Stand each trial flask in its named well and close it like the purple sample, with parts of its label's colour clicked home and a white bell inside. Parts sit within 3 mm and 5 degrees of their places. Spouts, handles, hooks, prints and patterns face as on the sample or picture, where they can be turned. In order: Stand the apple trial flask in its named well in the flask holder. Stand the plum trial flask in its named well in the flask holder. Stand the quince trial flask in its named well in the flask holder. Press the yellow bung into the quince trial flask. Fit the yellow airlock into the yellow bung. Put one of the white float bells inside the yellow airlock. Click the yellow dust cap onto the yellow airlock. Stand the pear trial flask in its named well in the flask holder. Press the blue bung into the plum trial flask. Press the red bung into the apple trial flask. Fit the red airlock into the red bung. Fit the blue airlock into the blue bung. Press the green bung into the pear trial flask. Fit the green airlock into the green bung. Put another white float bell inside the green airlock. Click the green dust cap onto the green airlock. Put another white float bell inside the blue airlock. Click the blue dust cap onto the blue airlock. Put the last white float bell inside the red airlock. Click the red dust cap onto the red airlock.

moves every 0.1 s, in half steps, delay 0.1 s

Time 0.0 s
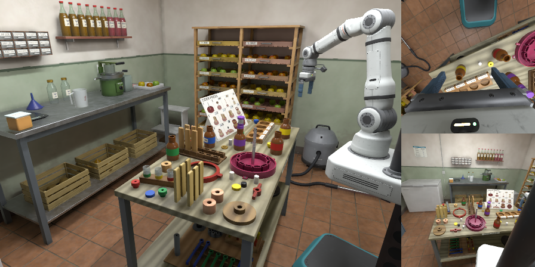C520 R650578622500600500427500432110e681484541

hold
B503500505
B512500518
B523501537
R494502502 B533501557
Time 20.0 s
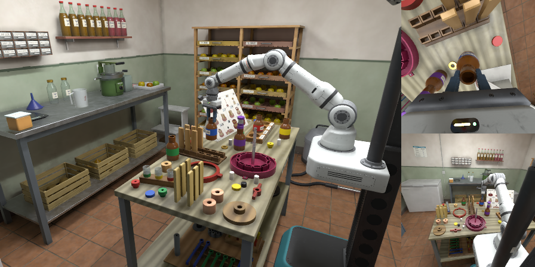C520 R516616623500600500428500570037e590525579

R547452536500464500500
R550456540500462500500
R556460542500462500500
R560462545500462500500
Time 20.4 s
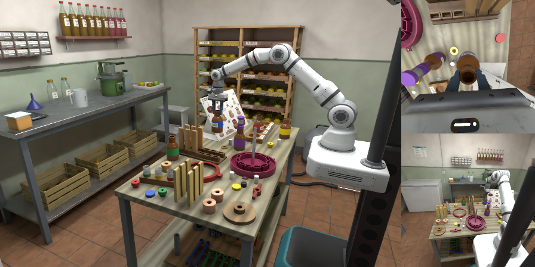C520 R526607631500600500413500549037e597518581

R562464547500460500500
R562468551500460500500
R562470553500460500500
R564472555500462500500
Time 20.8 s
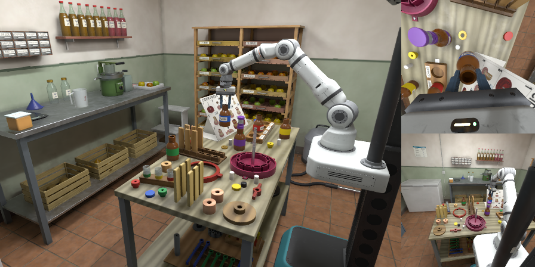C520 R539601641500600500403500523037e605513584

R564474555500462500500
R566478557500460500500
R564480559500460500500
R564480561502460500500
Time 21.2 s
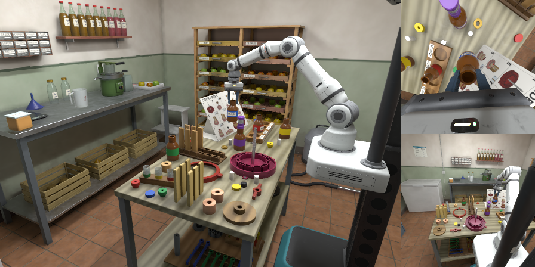C520 R552597652500600499400500495037e612511588

R564482561502462502500
R565484563500462502500
R565486563500460500500
R565488565500460498500
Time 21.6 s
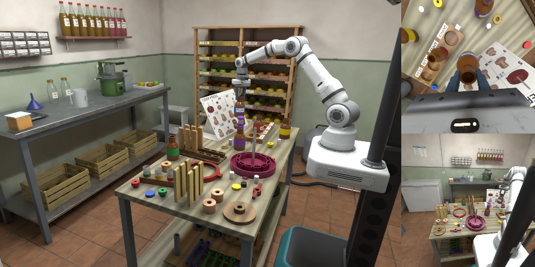C520 R565594665499600500405499468037e619510593

R565488563500460500500
R567490563500462500500
R569492561502462500500
R572492557502460500500
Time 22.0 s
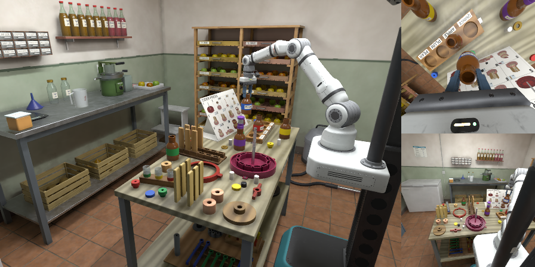C520 R579593678500600499418500443037e624512599

R576490553500460500500
R582494545500460500500
R584500538500460500500
R579514523502462500500
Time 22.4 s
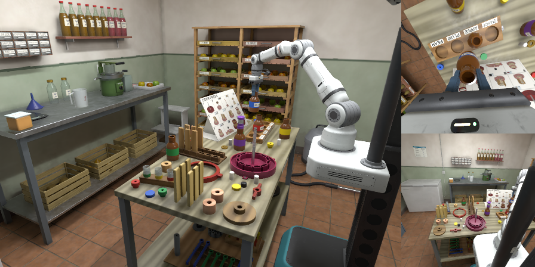C520 R595592688500600500437500422037e631514605

R570530513500464500500
R552550504500466500500
R534562499500468500500
R520564497500476500500
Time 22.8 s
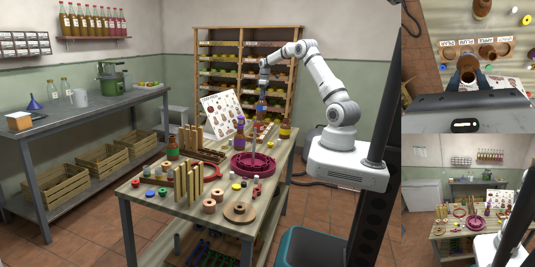C520 R607600691500600500459500409037e637514607

R510558496500482500500
R506546498500490500500
R504534498500494500500
R502518500
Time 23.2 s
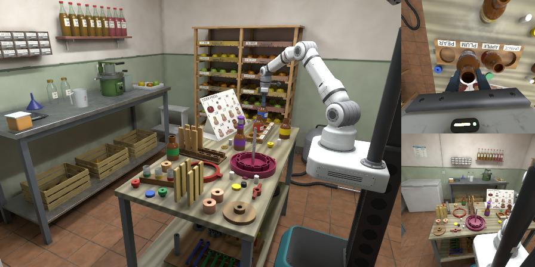C520 R609612691500600500469500405037e637516609

R500508500
R500500500500500500500
R500498498
hold
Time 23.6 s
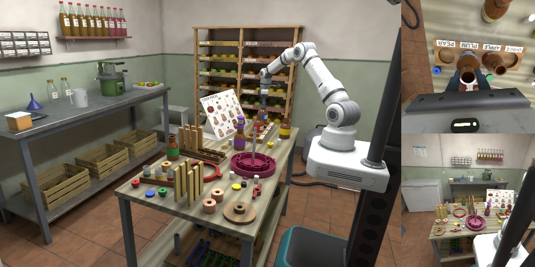C520 R610615691500600500470500405037e637518611

hold
R500514500
R498532498
R498540498
R498534498
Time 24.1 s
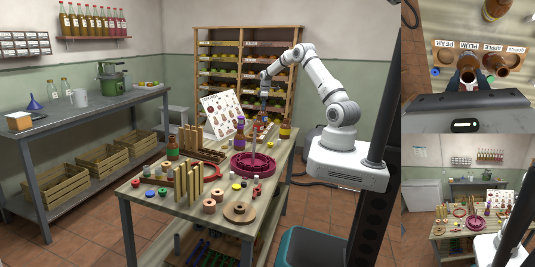C520 R609619691500600500470500405037e637519611

R502530498
R502528500
R500524500
R500518500
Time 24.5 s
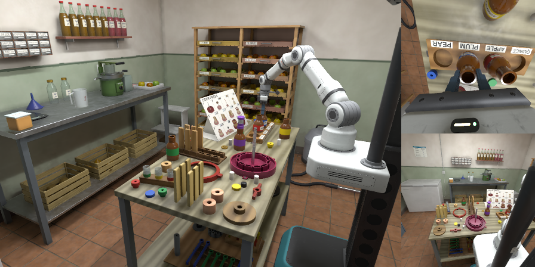C520 R609626691500600500470500405037e636522614

R500508498
hold
hold
R500500500
R500500498500500500513
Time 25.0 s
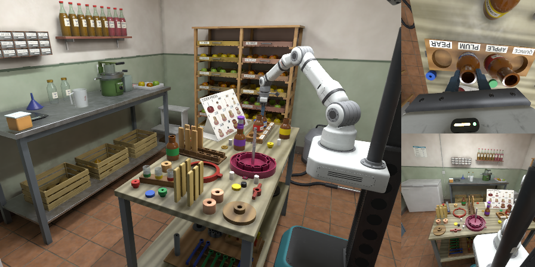C520 R609628691500600500470500405037e635523614

hold
hold
hold
hold
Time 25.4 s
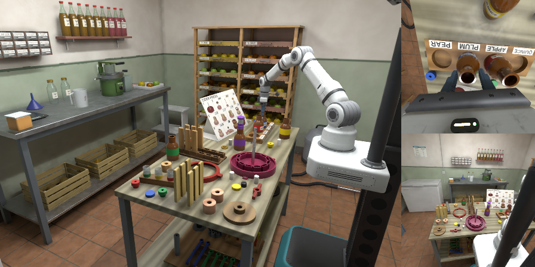C520 R609628690500600500470500405050e635523614

hold
R500482500
R502464500
R506450492
R517452481500500500506
R536462459
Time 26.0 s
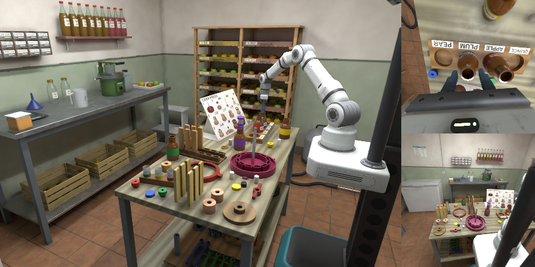C520 R610622690500600500470500405050e636520612

R555472438
R569482423
R572490417
R574494417
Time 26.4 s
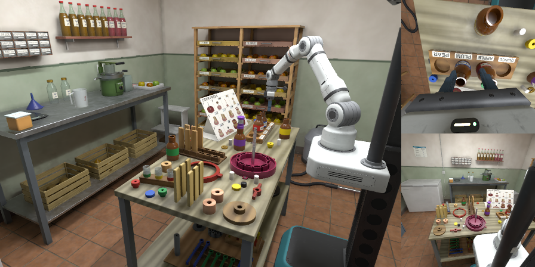C520 R619616679500600501470500405056e642508603

R572496417
R565500425
R553504436498498498500
R538508458
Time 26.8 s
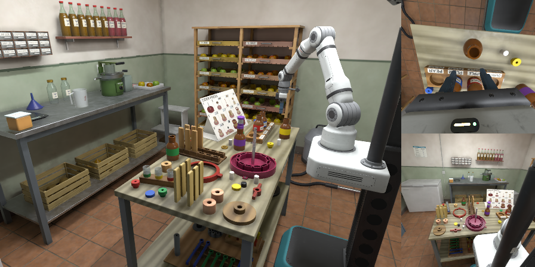C520 R634615662499600501470500405056e650498592

R523510475
R512510489
R504508494
hold
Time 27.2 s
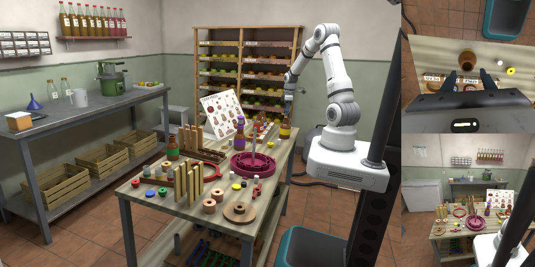C520 R639617656500600500471500404056e652496588

hold
hold
R504518502
R508536502
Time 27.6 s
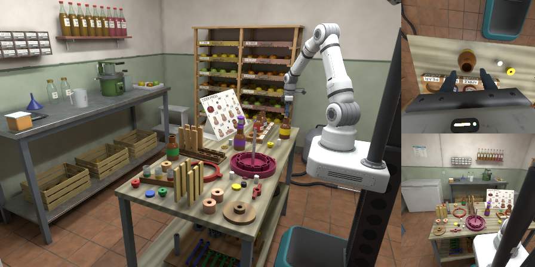C520 R639618655500600500471500404056e652496589

R508550502
R504550500
R500540500
R500526500
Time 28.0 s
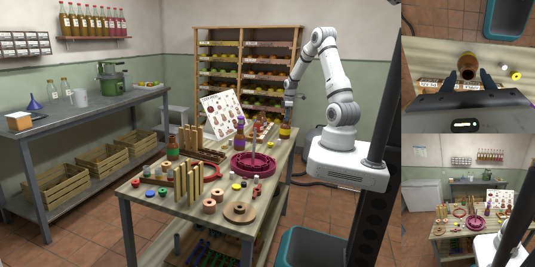C520 R641628656500600500471500404056e652499594

hold
hold
hold
R500500500500500502475
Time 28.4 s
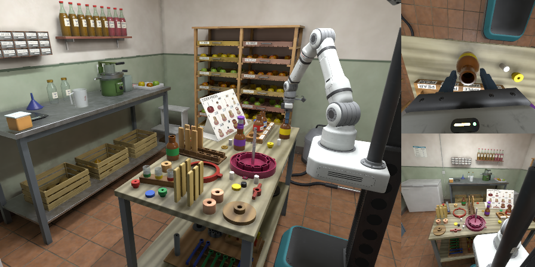C520 R641630656500600500471500404056e651501596

hold
hold
hold
hold
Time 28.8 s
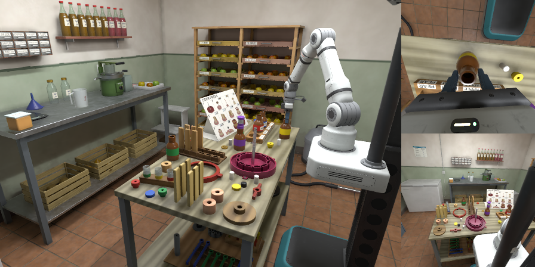C520 R641630656499600500471500404042e651501596

hold
hold
R500500500500500500492
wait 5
R500502498
hold
hold
R496486498500502498500
R492470496500506498500
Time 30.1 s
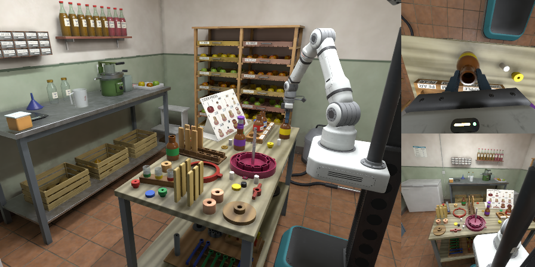C520 R641630656499600500471500404038e652501596

R486464495502512500500
R480468491500518502500
R472476489500526500500
R466478489500534500500
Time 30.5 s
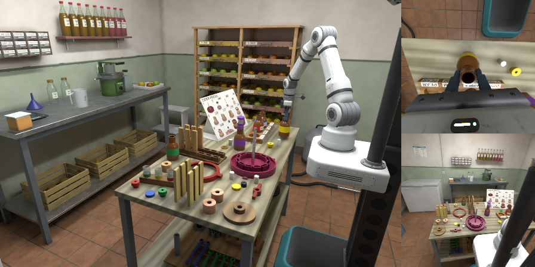C520 R638625655500600500464500407038e651498592

R465482484500538500500
R465484484500540500500
R465484484500540500500
R467484485500540500500
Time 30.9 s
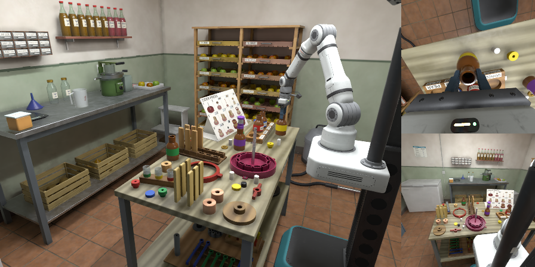C520 R631622652500600500441500419038e648497589

R469486485500540500500
R469486485500540500500
R469486483500540500500
R471484483500538502500
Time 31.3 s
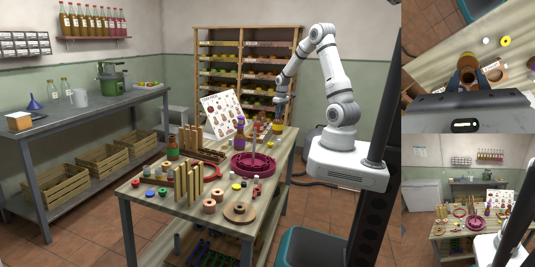C520 R624619649500600500421500439038e645495586

R471484485500538502500
R471484485500540500500
R471486485500540498500
R471486487500540500500
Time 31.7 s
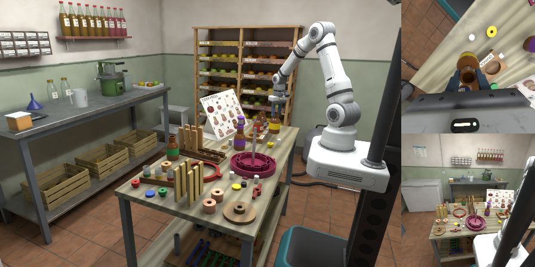C520 R618617646500600500407500464038e643494583

R472486489500540502500
R472484489500540500500
R472486489500540500500
R470486491500540500500
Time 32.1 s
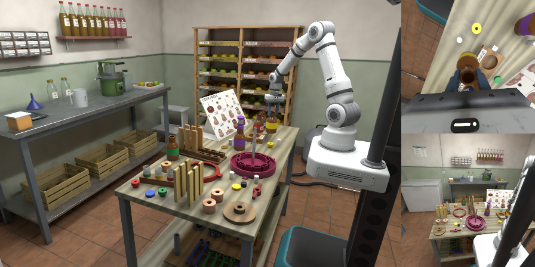C520 R612614643500600500400500491038e642493581

R470488495500540500500
R470488497500538500500
R470490499500538500500
R472490501500540500500
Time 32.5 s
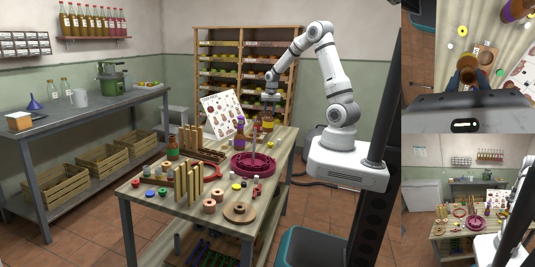C520 R606612642500600500402500520038e639493580

R472492505500540500500
R474494505500540500500
R474496507500540500500
R474496509502540500500
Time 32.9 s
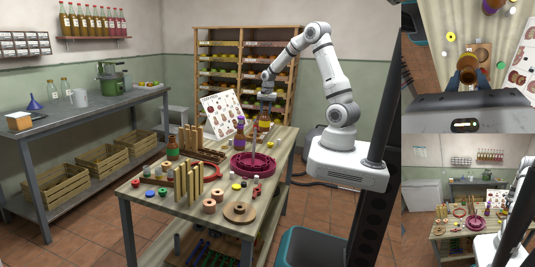C520 R600611643500600500411500546038e637494580

R476496509502540500500
R476496511500540502500
R476498511500540502500
R475500513500538500500
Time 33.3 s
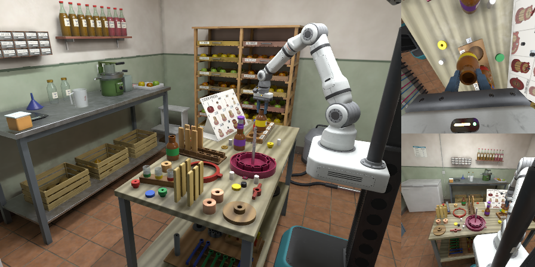C520 R595611644500600500428500570038e634496582

R478502511500534500500
R480502511500528500500
R484506511500520500500
R486508511500512500500
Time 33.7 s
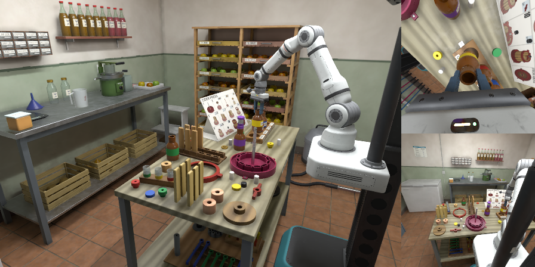C520 R590612647500600500447500585038e631498584

R490508506500508500500
R496506502
hold
R500498500
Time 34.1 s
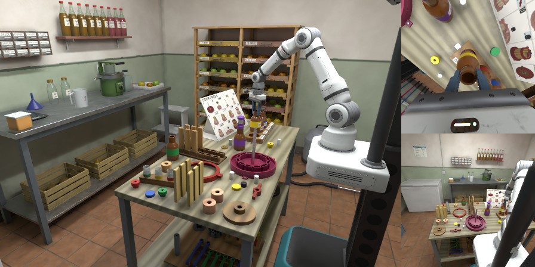C520 R588615649500600500453500588038e629500586

hold
hold
hold
R500514500
R500532500
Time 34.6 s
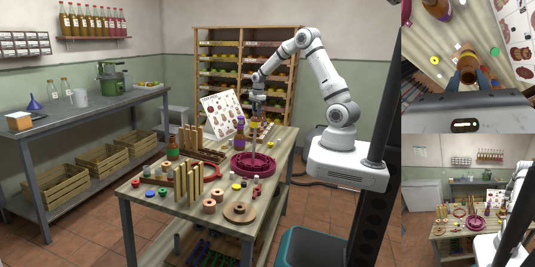C520 R588615649500600500453500588038e629501587

R500538498
R500532498
R502528498
R502530500
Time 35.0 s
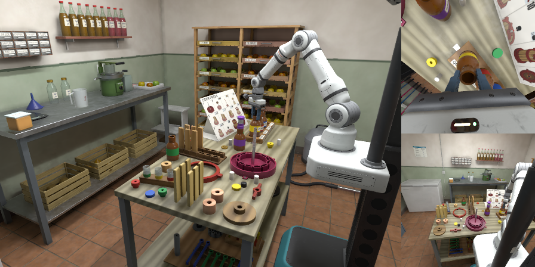C520 R587623649500600500453500588038e627503589

R500526500
R500518500
R500508498
hold
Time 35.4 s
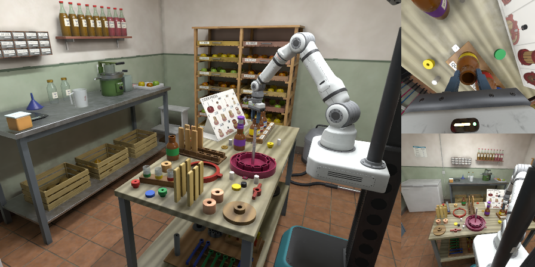C520 R587628649500600500453500588038e625506592

hold
R502500500
R502500500500500500513
hold
hold
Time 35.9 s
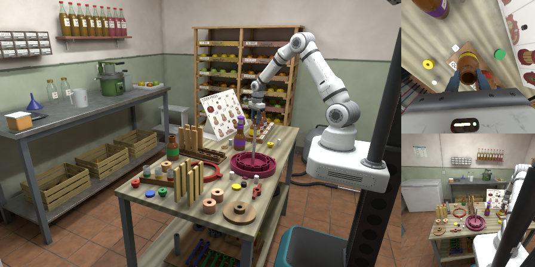C520 R587628649500600500453499588038e625506592

hold
hold
hold
R500480500
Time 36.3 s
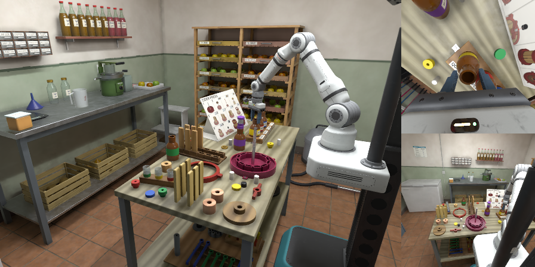C520 R588628649500600500453500588051e625506592

R500462498
R502448492498496502500
R509450484498490504500
R517456471496482506500
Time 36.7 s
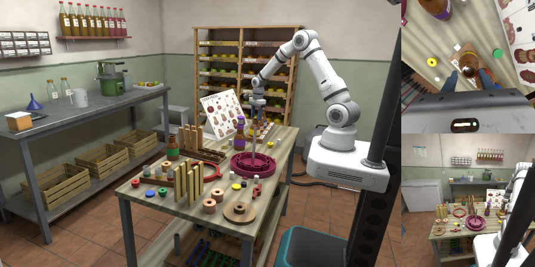C520 R588620648499600500451500587051e627503589

R526468457496476506500
R532486443494470508500
R537506437492464510500
R537528439490462510500
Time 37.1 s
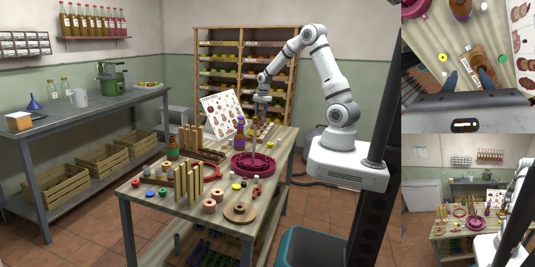C520 R593615638494600496436500577051e633496582

R532546443490462510500
R530556449490464508500
R528560451490464508500
R528562453488464507500
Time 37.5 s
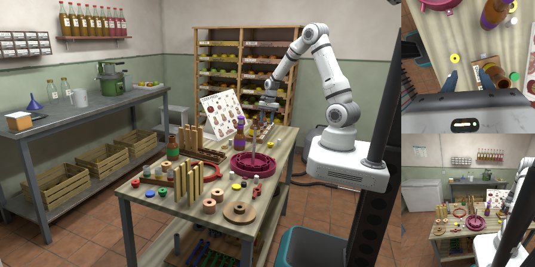C520 R600625627490599487418500558051e636496582

R526564455488464505500
R524558461490466504500
R519552467492472504500
R513542477494482502500
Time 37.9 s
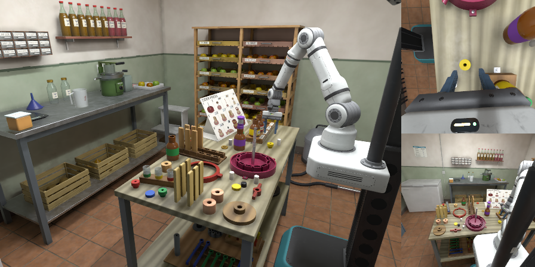C520 R605637618491597477407500536051e633500589

R509532484496490502500
R504520492
R502510494500498500500
R500504498
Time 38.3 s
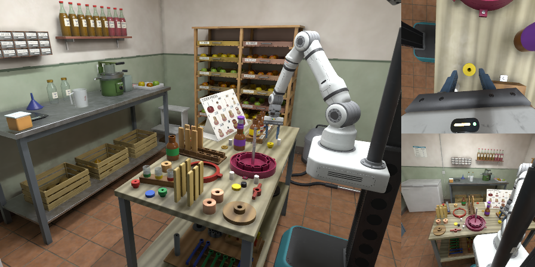C520 R606643615491596474404499529051e632504593

hold
hold
hold
R498512498
R494526498
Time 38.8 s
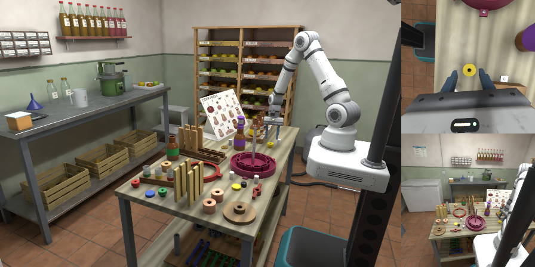C520 R606644615492596474404500529051e631504594

R494538496
R494540496
R498530494
R498518498
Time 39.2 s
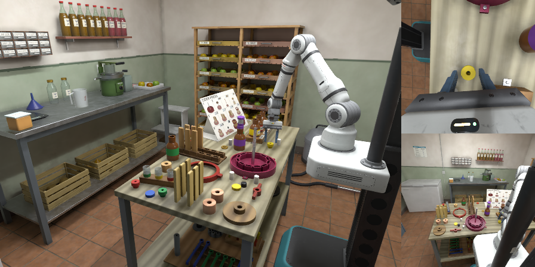C520 R605650614492596474404500529051e628509597

R500508498
hold
hold
R500498500500500500478
